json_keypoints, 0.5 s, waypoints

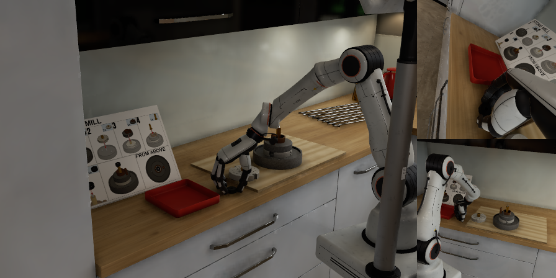R 574 245 21, 0 0 -100, 34 94 0, 31, tips 21 42 176, 30 94 178, 5 94 178, -18 89 173, -39 92 155. Base. Camera -901 1116 783, 84 -44 -32, -46 -89 0
{"arm": {"points": [574.4, 245.1, 141.1, 565.4, 220.8, 21.2, 582.4, 268.7, 21.0], "thumb": [20.8, 41.6, 176.4], "index": [30.4, 93.7, 177.8], "middle": [5.0, 93.8, 178.1], "ring": [-17.7, 88.7, 172.8], "little": [-38.7, 91.8, 155.1]}, "base": [0.0, 0.0, 0.000]}

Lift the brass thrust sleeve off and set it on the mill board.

{"arm": {"points": [604.1, 151.8, 270.9, 618.0, 110.4, 154.8, 641.9, 168.2, 153.9], "thumb": [20.9, 34.6, 176.5], "index": [29.6, 97.5, 177.8], "middle": [6.0, 98.8, 178.1], "ring": [-17.7, 98.7, 172.8], "little": [-38.7, 101.8, 155.1]}}
